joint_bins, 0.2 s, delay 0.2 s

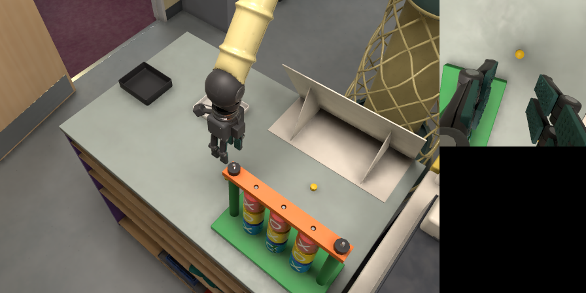R joints 117 12 1 73 -10 -43 96, 896 -357 185, 0 1 -100, -99 16 0, 46. Torso joints 820. Camera 1402 -38 1045, -48 -32 -82, -52 85 -3

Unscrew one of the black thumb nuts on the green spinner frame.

130 114 117 113 150 112 179 104 128
